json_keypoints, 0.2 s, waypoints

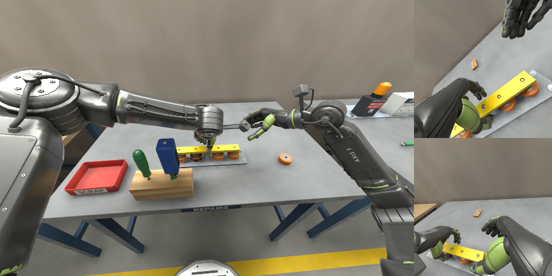R 497 -183 157, 1 75 -67, 100 -1 0, 73, tips 15 3 125, 21 91 126, 4 91 125, -12 92 122, -28 93 108. L 500 -37 73, 1 6 -100, -100 0 -1, 45, tips 15 -18 124, 24 -77 125, 6 -78 125, -10 -40 66, -21 -39 59. Base. Head -4 41. Camera 107 -8 461, 76 -5 -65, -7 -100 0
{"right": {"points": [496.4, -272.3, 237.3, 451.0, -182.5, 157.1, 543.7, -183.2, 157.5], "thumb": [14.9, 3.1, 124.5], "index": [21.0, 90.7, 125.7], "middle": [4.0, 90.9, 125.4], "ring": [-12.4, 91.5, 121.7], "little": [-27.7, 92.7, 108.0]}, "left": {"points": [498.3, -44.6, 192.6, 467.3, -37.4, 72.4, 532.3, -37.1, 73.2], "thumb": [15.1, -17.7, 124.2], "index": [23.6, -77.4, 125.5], "middle": [6.0, -78.1, 125.1], "ring": [-10.0, -40.3, 65.8], "little": [-21.0, -38.8, 59.4]}, "base": [0.0, 0.0, 0.000], "head": [-0.068, 0.708]}

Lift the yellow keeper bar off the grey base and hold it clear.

{"right": {"points": [496.3, -272.2, 237.3, 450.8, -182.4, 157.2, 543.6, -183.1, 157.6], "thumb": [15.1, 2.8, 124.5], "index": [21.0, 90.2, 125.6], "middle": [4.0, 90.5, 125.4], "ring": [-12.5, 90.9, 121.7], "little": [-27.7, 92.6, 108.1]}, "left": {"points": [498.3, -44.5, 186.4, 471.2, -37.2, 66.3, 528.5, -37.0, 67.0], "thumb": [15.1, -20.7, 124.2], "index": [23.6, -72.4, 125.5], "middle": [6.0, -74.1, 125.1], "ring": [-10.0, -40.3, 66.8], "little": [-21.0, -39.8, 59.4]}}
